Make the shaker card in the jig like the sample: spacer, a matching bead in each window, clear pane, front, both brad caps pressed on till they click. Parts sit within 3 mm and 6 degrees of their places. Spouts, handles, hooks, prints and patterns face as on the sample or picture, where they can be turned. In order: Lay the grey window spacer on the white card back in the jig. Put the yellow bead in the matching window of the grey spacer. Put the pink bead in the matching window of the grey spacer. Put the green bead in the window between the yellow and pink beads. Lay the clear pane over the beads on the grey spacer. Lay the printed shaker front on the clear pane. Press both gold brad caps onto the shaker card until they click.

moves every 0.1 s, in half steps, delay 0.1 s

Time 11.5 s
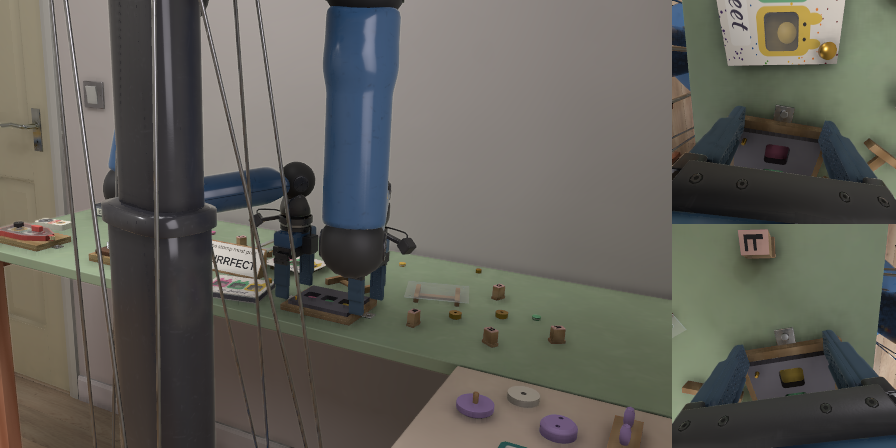C515 R520619563500600500453500412084e510565483 L482619582500600500546500589084e407562557

R521456571506530500460 L474434547500486500500
R527482592504534501469 L461458574501482502460
R532496601505536503500 L453480589499482502500
R532498603507536502500 L451494596501482502500
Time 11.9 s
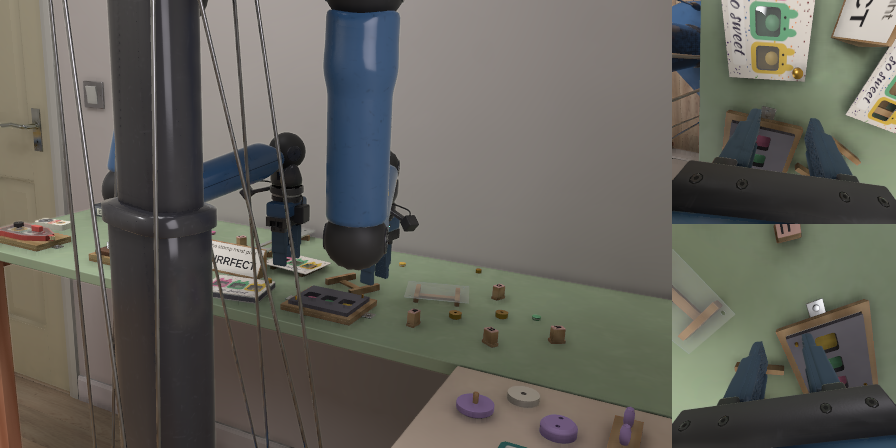C515 R525610577500600504435503424034e512565497 L477605592501600500538500593044e409562552

R532500601507536502500 L451500596501482502500
R531498599507536502500 L448500594501482502500
R531498599509536502500 L449500596502480501500
R529498600509536504500 L449500598502480501500
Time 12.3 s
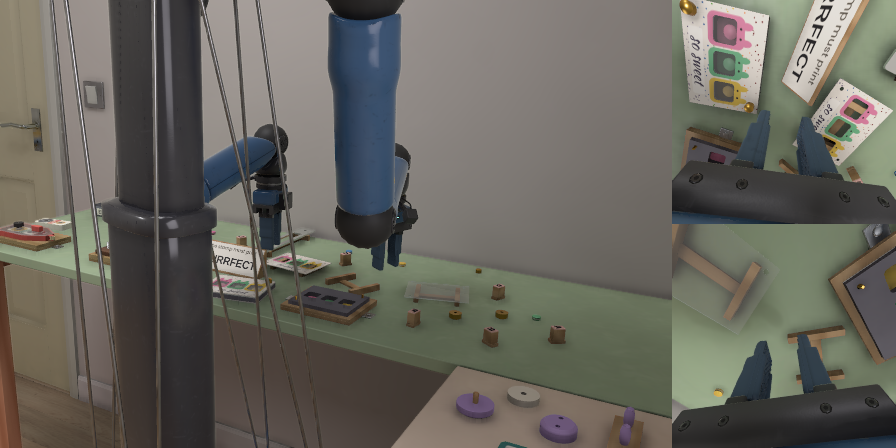C515 R532610599499600508417504445032e516562517 L466605612500600499525501597033e419564550

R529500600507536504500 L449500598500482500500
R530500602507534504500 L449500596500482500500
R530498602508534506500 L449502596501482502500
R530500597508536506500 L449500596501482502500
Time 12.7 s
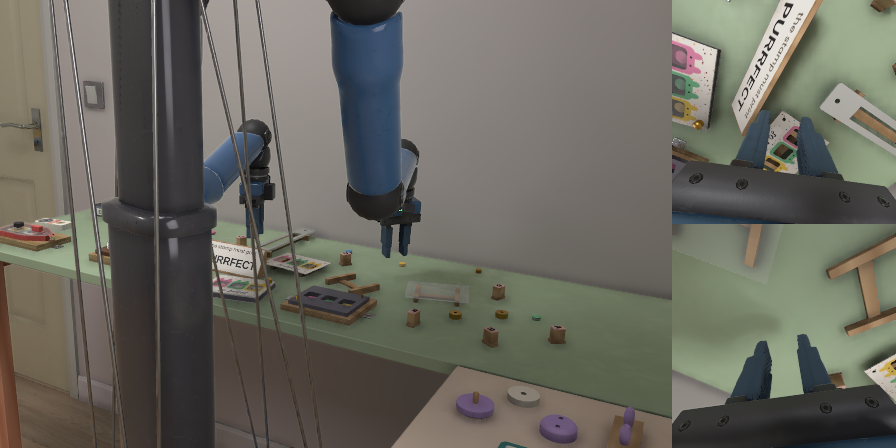C515 R538610622500599514405504469032e521555536 L455605633501600499511500599033e428565561

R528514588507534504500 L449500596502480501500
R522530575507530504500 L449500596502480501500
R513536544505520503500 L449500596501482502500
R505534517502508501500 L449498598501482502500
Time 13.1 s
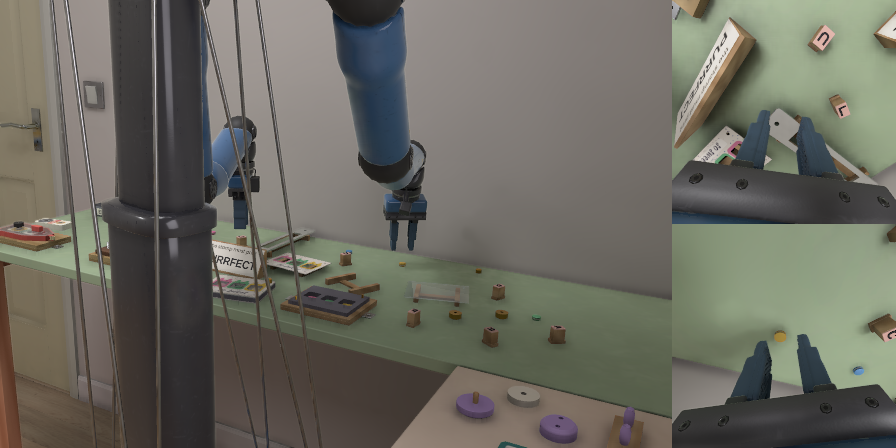C515 R544613641500598519400501495032e526541554 L444605654500600500496500600033e432564577

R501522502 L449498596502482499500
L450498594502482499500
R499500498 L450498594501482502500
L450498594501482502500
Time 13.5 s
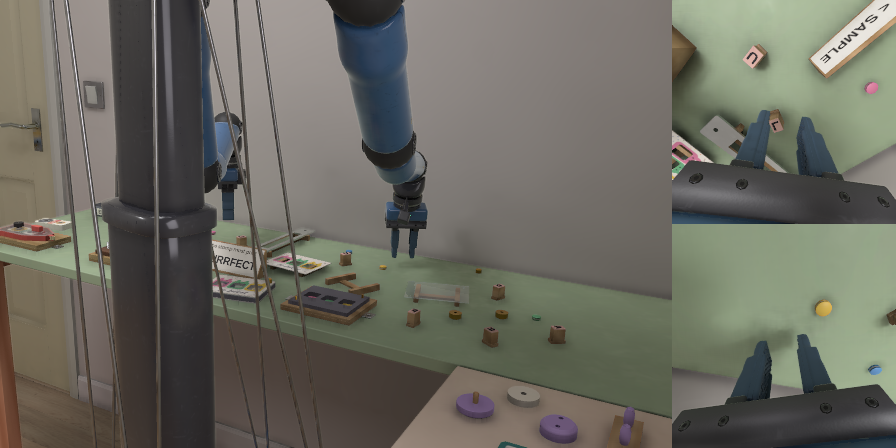C515 R545618643500598520400500498032e527537557 L433605675501600500483500598033e430559597

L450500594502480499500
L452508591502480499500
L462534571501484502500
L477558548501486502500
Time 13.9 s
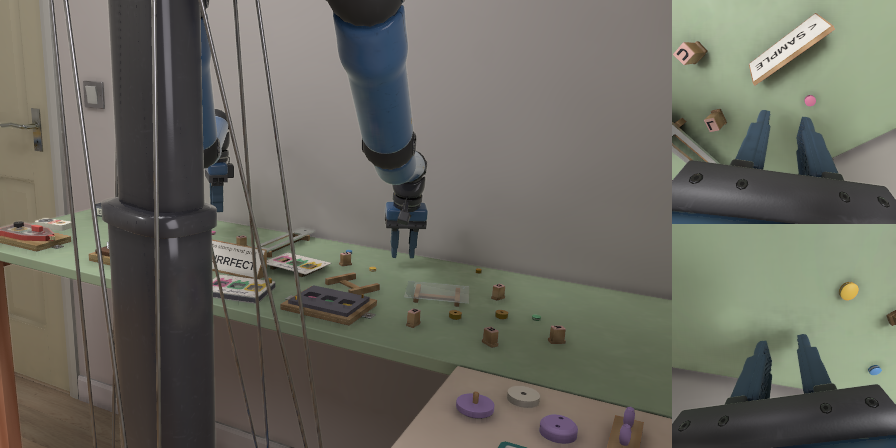C515 R545618643500598520400500498032e527538557 L421606696501600500469501595033e426549616

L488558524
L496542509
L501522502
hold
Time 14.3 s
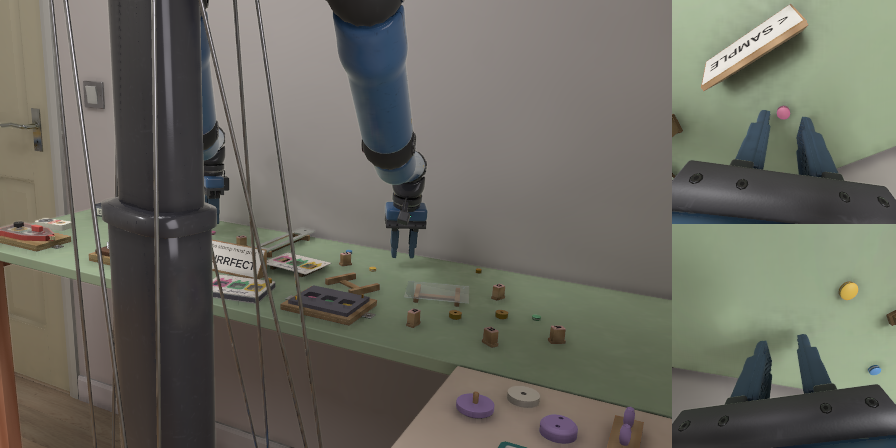C515 R545618643500598520400500498032e527538557 L418617703500600499463501593033e424542625

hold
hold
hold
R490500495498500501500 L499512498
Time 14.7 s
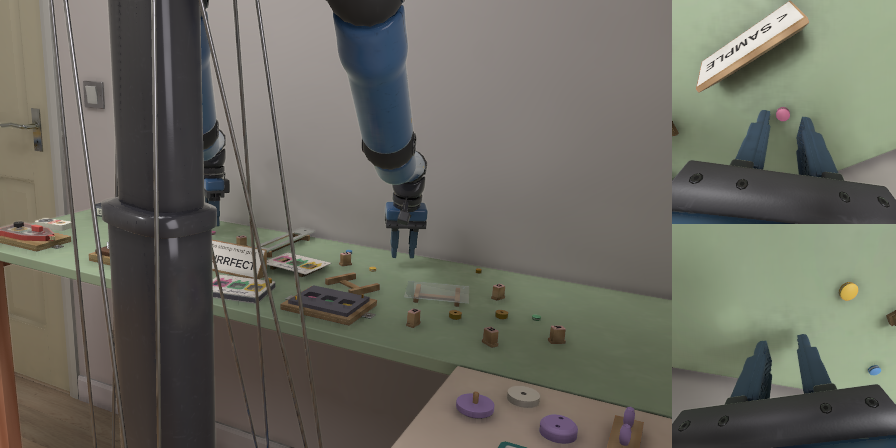C515 R545618643500598520400500498032e527538557 L418618703500600500463500593033e425542625

R477500486494500500500 L499522496
R458500477487500500500 L499524496
R443498469484500501500 L499522498
R437498464484500501500 L500514500
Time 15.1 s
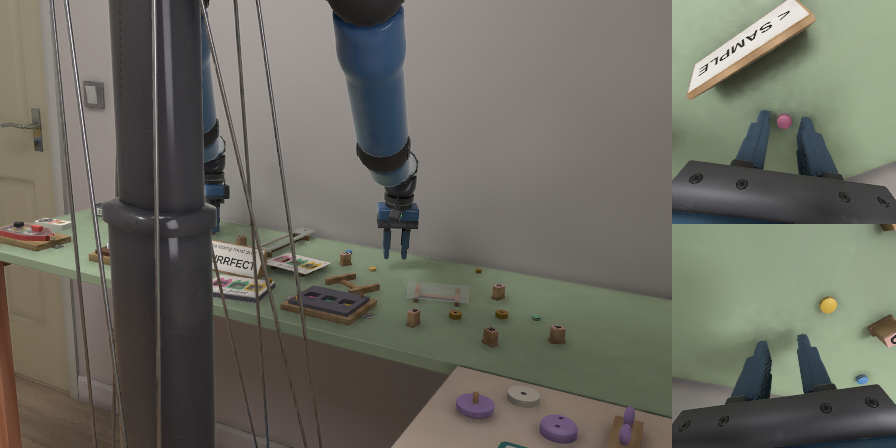C515 R538618640500599513400500498032e524539556 L418622702500600500463500593033e424542626

R439502464483500499500
R457512473485500500500 L500498500
R475520484490500501500
R490524493494500500500
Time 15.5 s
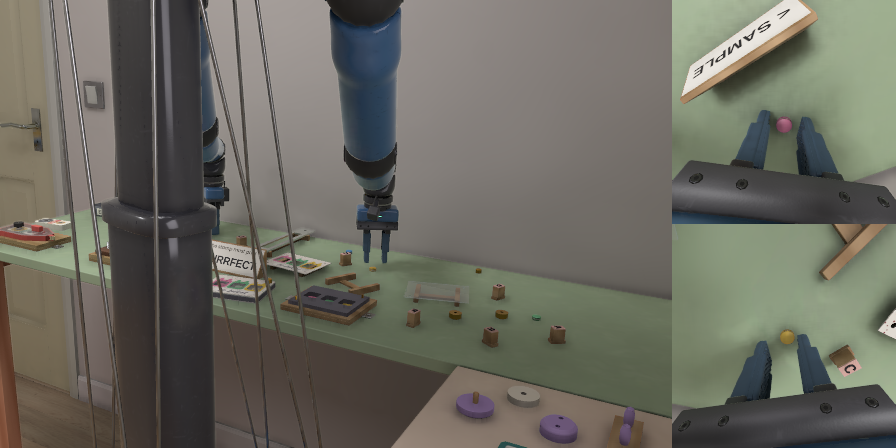C515 R527620633500600502400500498032e518542555 L418623702500600500463500593033e424541626

R498522499
R500514500
hold
hold
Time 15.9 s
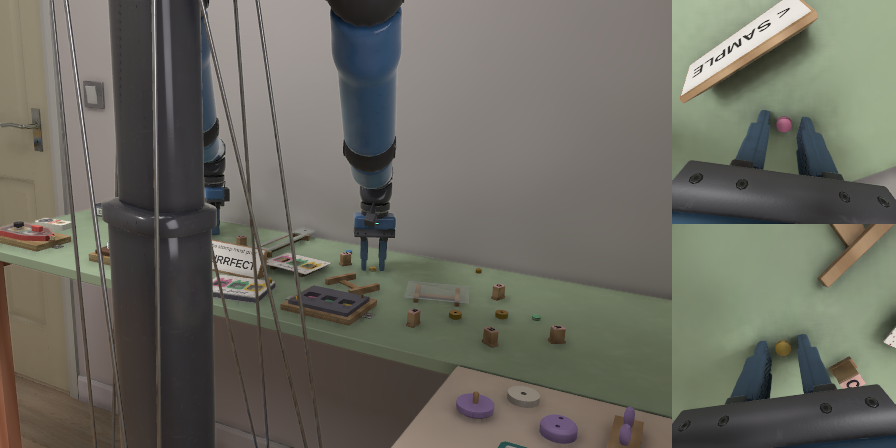C515 R526624633500600500400500498032e518539557 L418624702500600500463500593033e424541626

hold
hold
R500500500500500500481
hold
R500498500
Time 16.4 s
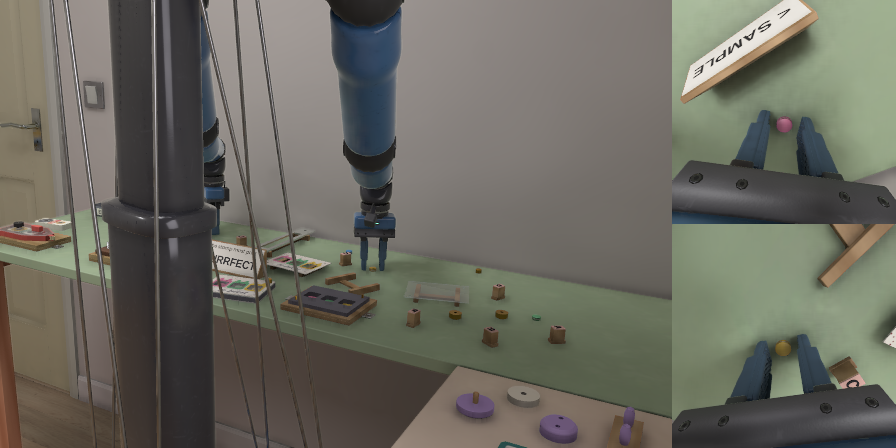C515 R526624633500600500400500498032e518539557 L418624702500600500463500593033e424541626

hold
hold
hold
R499492498
R498476494
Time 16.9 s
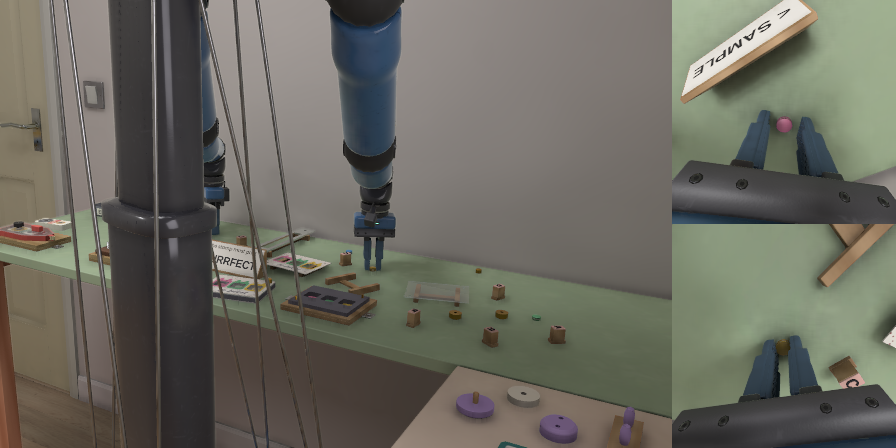C515 R526623633500600500400500498016e518539557 L418623702500600500463500593033e424541626

R497456484
R492438467
R485442442
R479464414
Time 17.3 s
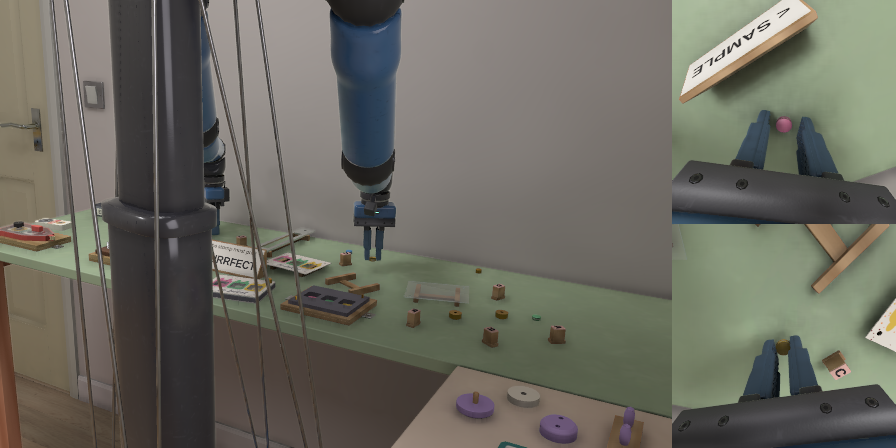C515 R526614629500600501400500498016e517546550 L418624702500600500463500593033e424541626

R475486399
R474498395
R472502396
R472502396
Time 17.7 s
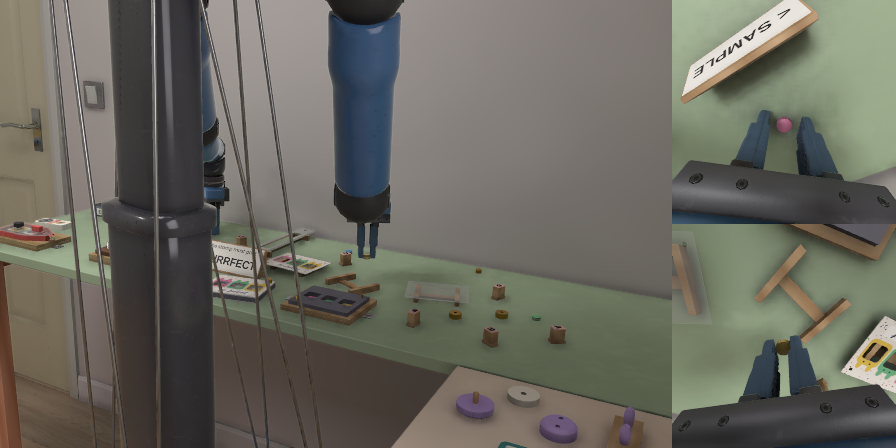C515 R521610609500600501400500498016e514558529 L418623702500600500463500593033e424541626

R474502395
R473500393
R474504395
R474508397
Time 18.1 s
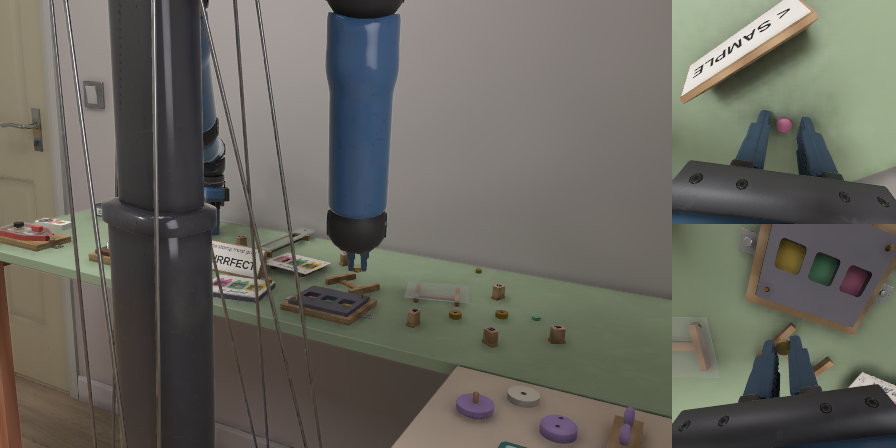C515 R515610586500600501400500498016e511564507 L418624702500600500463500593033e424541626

R478522417
R487542450
R493548477
R497534490
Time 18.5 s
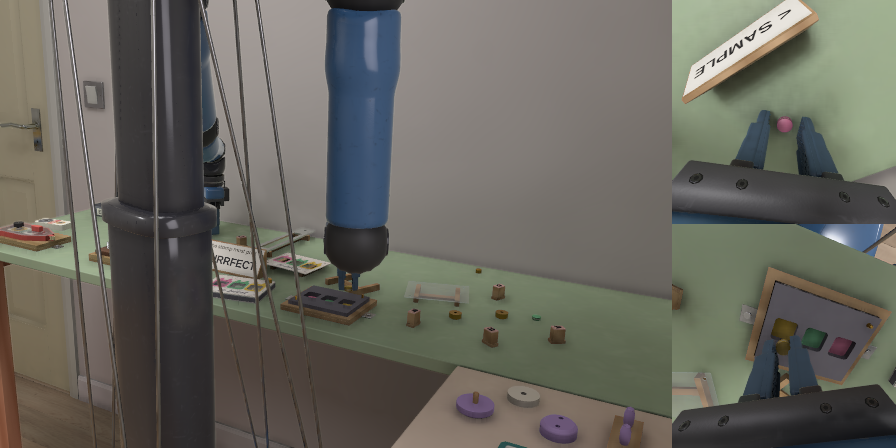C515 R510615569500600500400500498016e511565489 L418623702500600500463500593033e424541626

R499518496
hold
hold
R500500500
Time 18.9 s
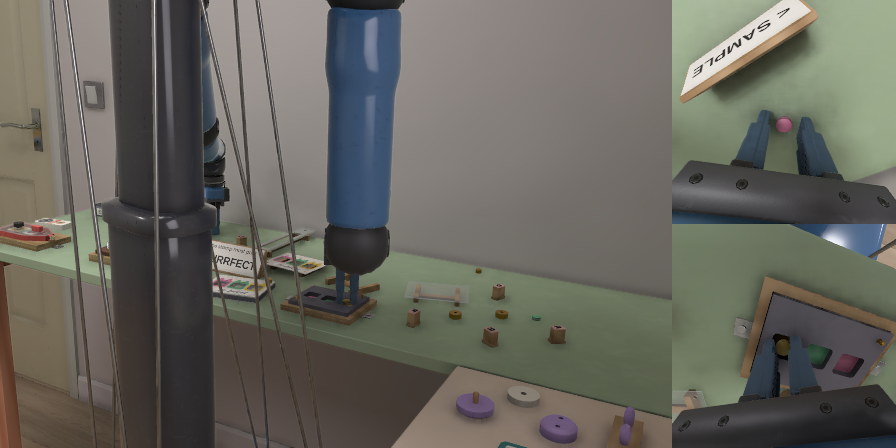C515 R510620567500600500400500498016e511565487 L418624702500600500463500593033e424541626

hold
R500500500500500500516 L500500500500498500480
hold
hold
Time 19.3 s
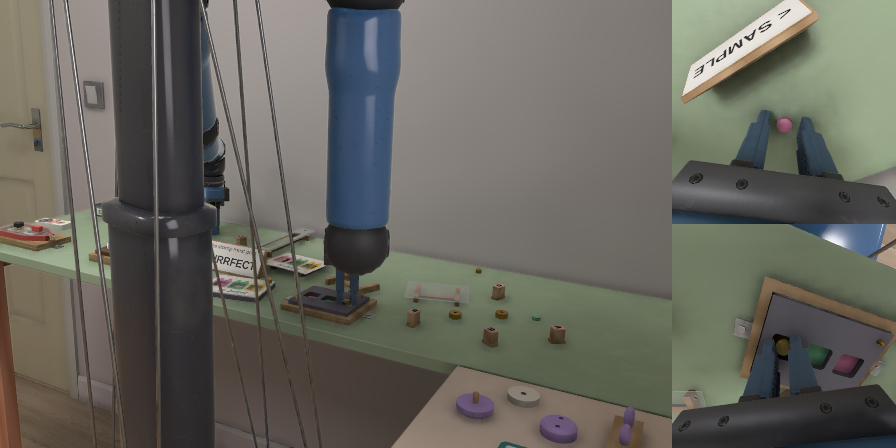C515 R510620567500600500400500498016e511565487 L418623702500600500462500593033e424541626

hold
hold
hold
R504492501 L502490499
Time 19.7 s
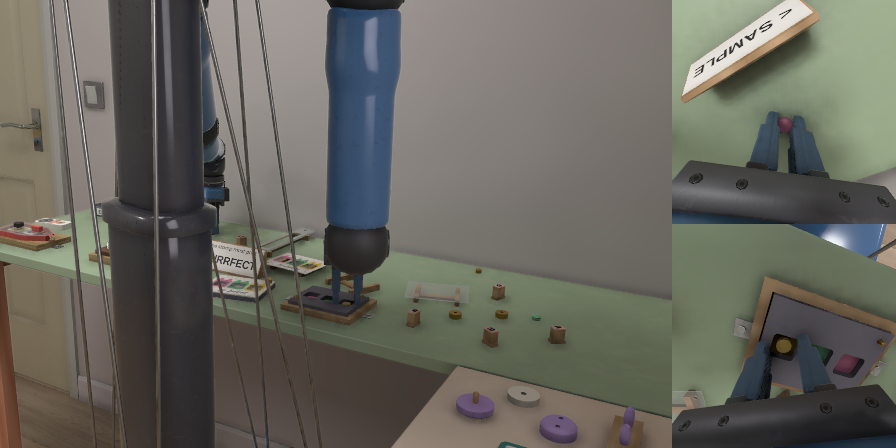C515 R510620567500600500400500498032e511565487 L418624702500600500462500593016e424541626

R508478500 L501474498
R520462498 L505450490
R541452496500498500500 L509426481
R566458497500496500500 L522424462
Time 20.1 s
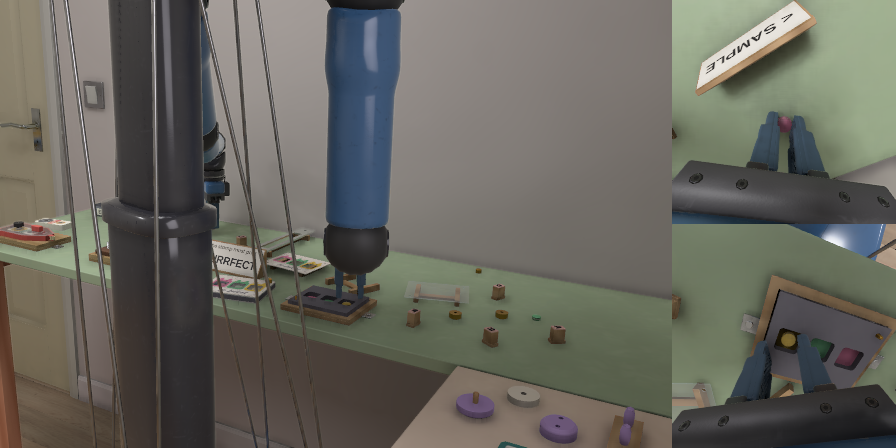C515 R512615567500600500400500498032e511565488 L418618702500600500462500592016e425544623

R588480495500494500500 L538442437
R600496494500494500500 L549468417
R603500495500494500500 L554488407
R603500495499494498500 L556498405
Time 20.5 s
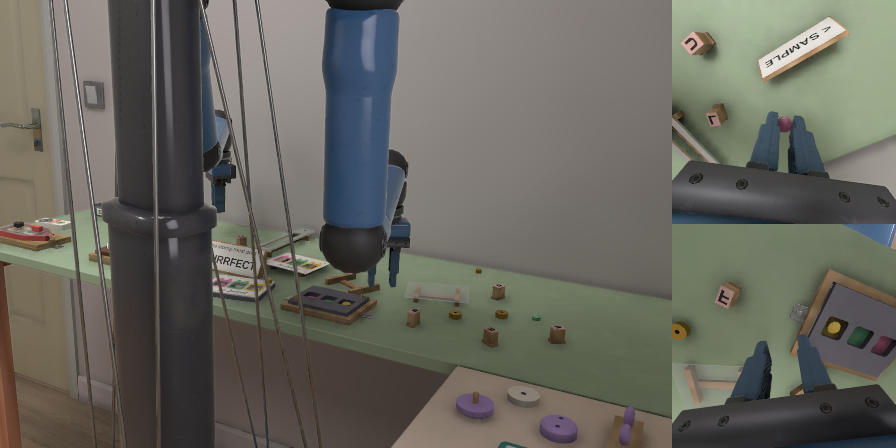C515 R530610566499600500400499494032e510565490 L426605689500600501462499592016e428554609

R603500495499494498500 L557502402
R603500495499494498500 L557502402
R603500495499494498500 L556502405
R603500495499494498500 L556502405
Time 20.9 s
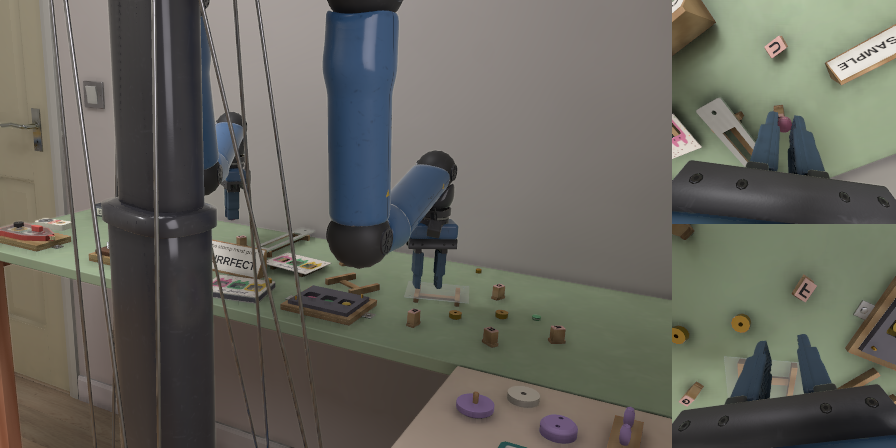C515 R552610566499600500401499490032e513565497 L438604668500600500462499593016e432562590

R603502495499494498500 L556502405
R603502495499494498500 L556502405
R603500495499494498500 L556502405
R601498496499494498500 L556500405
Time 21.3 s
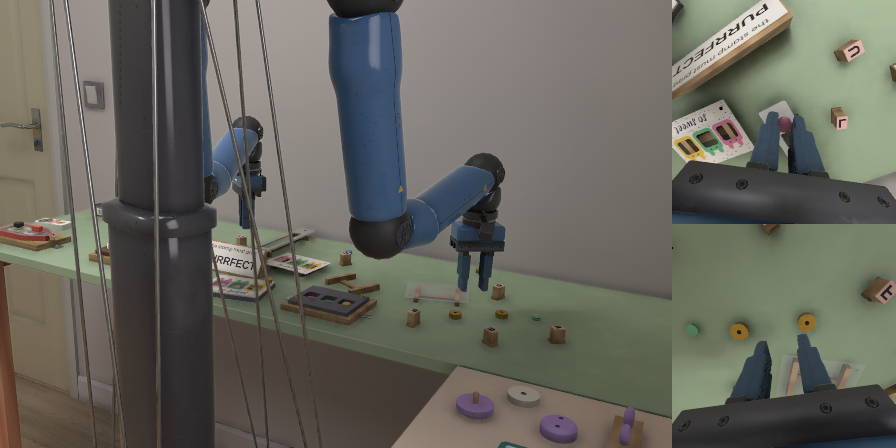C515 R575610564499600500401499485032e522564506 L450605648499600500462499593016e432565572

R601500496499494498500 L556500405
R594508495499494498500 L556502405
R580524495499494498500 L556502405
R556534498 L556502405
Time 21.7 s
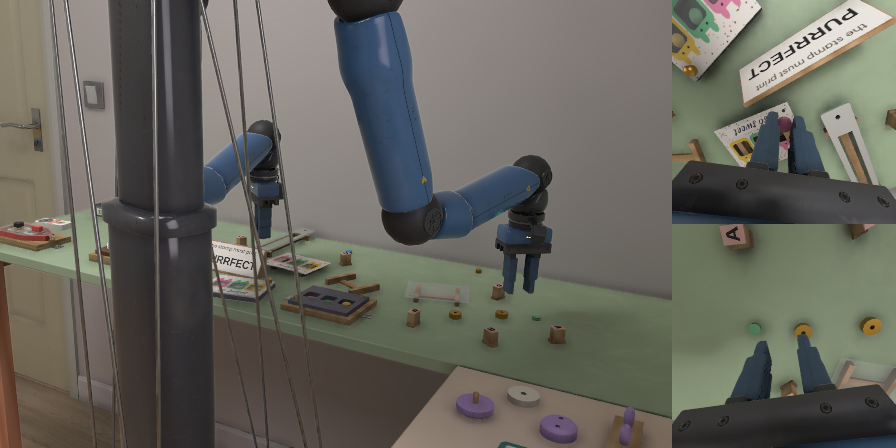C515 R597611563499600500402499481032e535560513 L462605627499600500462499592016e426565558

R527536500500498500500 L556502405
R508526500 L556500405
R500512500 L556500407
L556502407
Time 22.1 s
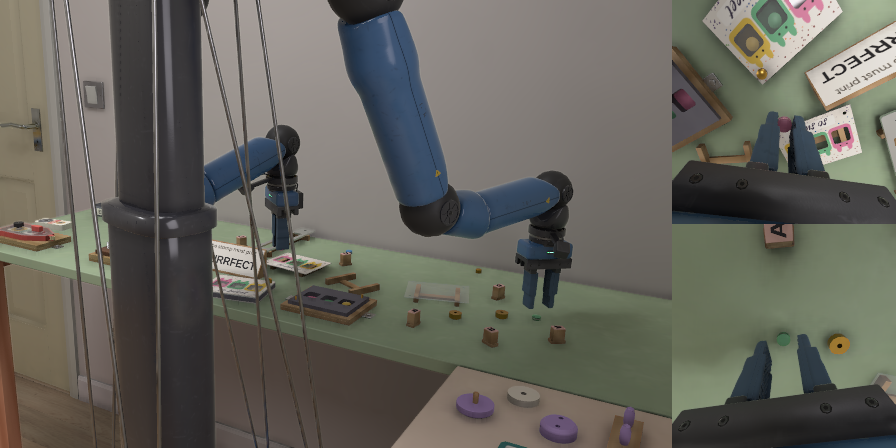C515 R605618563499600500402499479032e541557516 L475605606499600501462499593016e418564553

L556502405
L555512409
L553530416
L539548434
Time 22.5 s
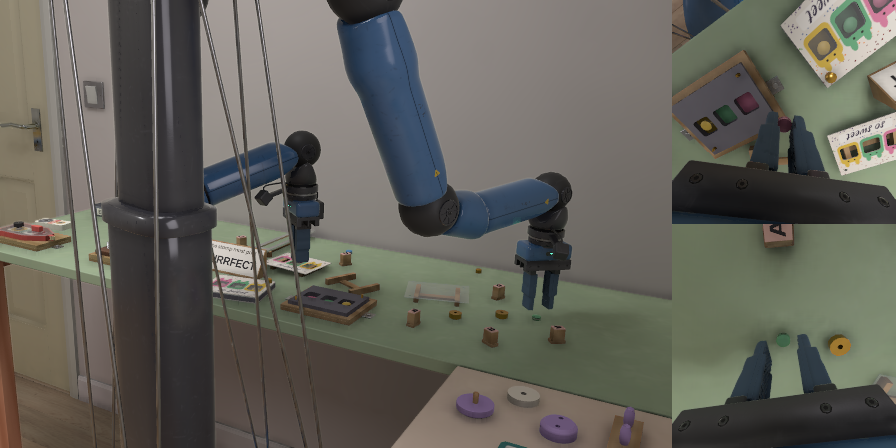C515 R605618563499600500402499479032e541557516 L486606586499600501462499593016e414564558

L521562465
L509558487
L503540495
L501520498
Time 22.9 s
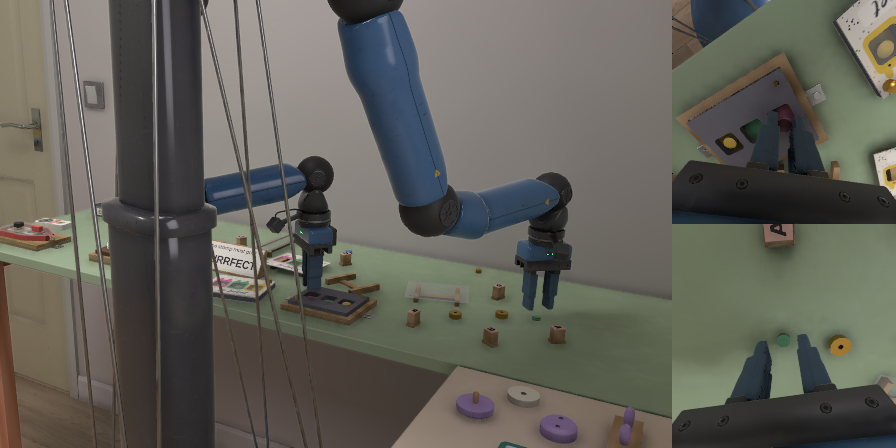C515 R605618563499600500402499479032e541558516 L492617577499600500462500592016e414564561

hold
hold
L500500500
hold
R501504502
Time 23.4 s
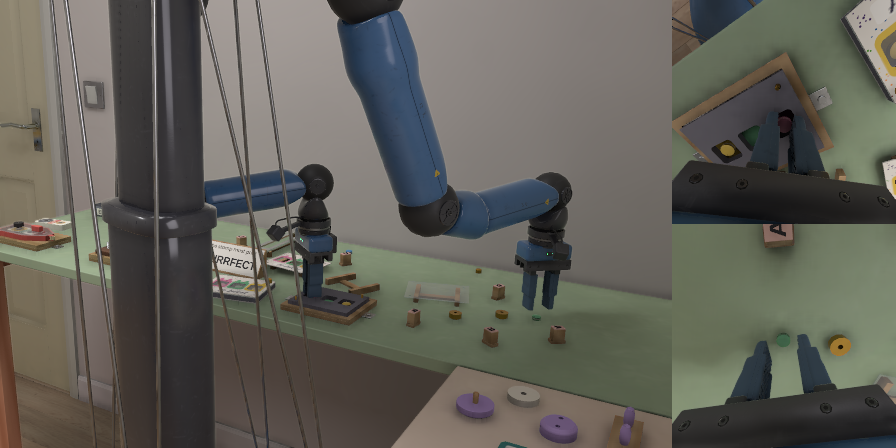C515 R605618563499600500402499479032e541558516 L492620576500600500462500593016e414564561

R501514504
R501522504
R501524502
R501518502
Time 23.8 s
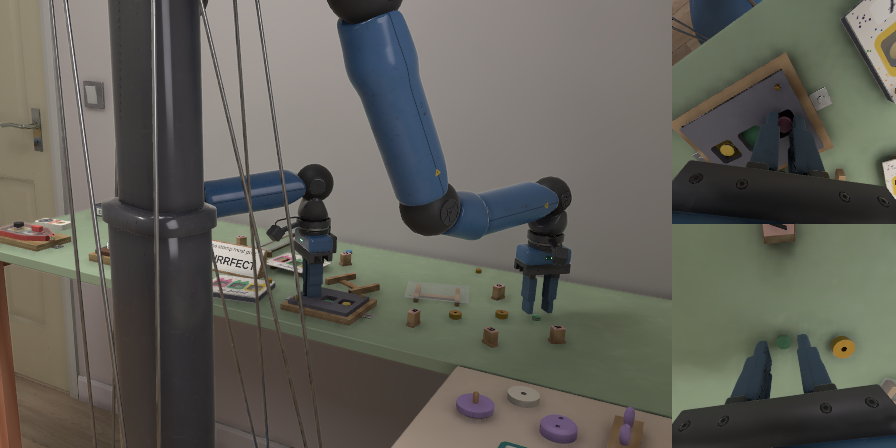C515 R605621564499600500402499479032e541557516 L492620577500600500462500593016e414564561

hold
hold
hold
hold
hold
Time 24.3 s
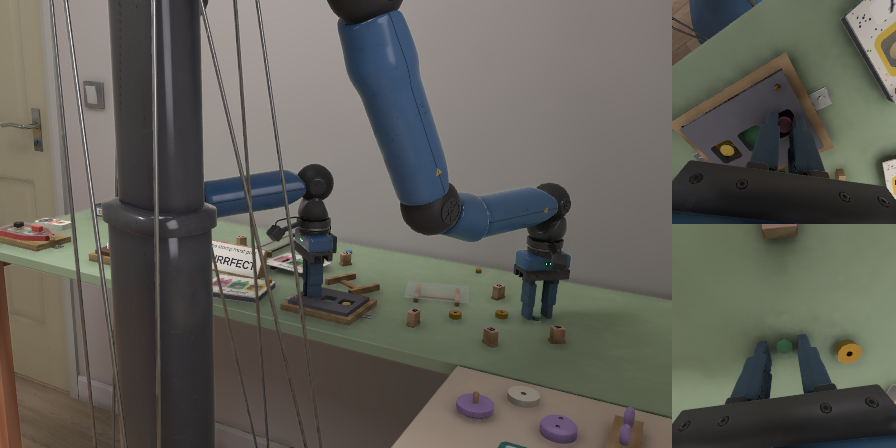C515 R605623564499600500402499479032e542557516 L492620577500600500462500593016e414564561

R500500500500500500481 L500500500500500500516
hold
hold
hold
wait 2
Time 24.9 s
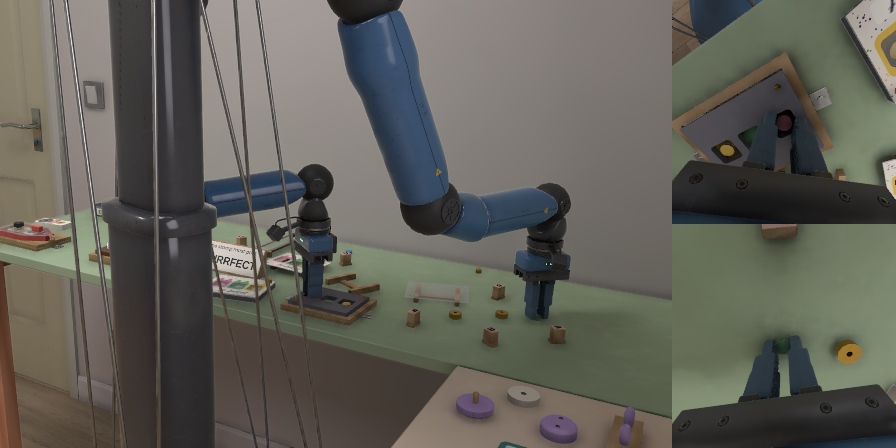C515 R605624564499600500402499479016e542557516 L492620577500600500462500593027e414564561

R498496501 L500498500
R496482499 L501484504
R490466501 L503468510500498500500
R473448502 L504458520500486500500
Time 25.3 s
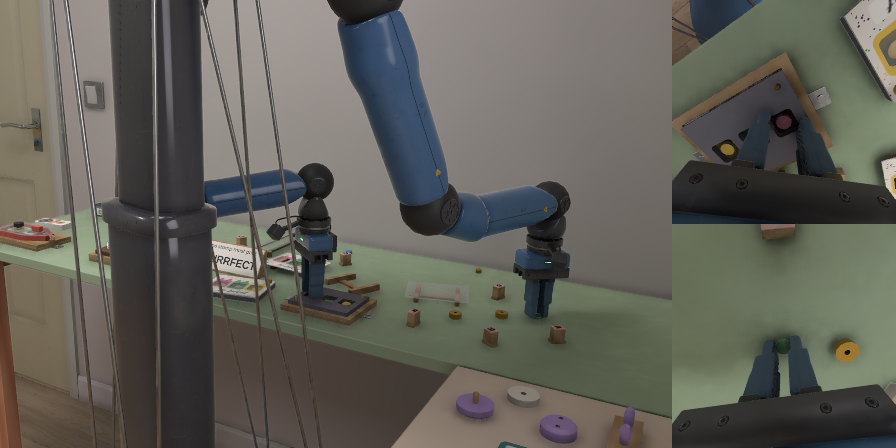C515 R605622564500600500402500479016e541557516 L492619577500600500462500593032e414564561

R453436503500500500500 L505458532500474500500
R426454505 L509468545502468499500
R402480508 L510482557502464499500
R392494509 L513490565500464500500
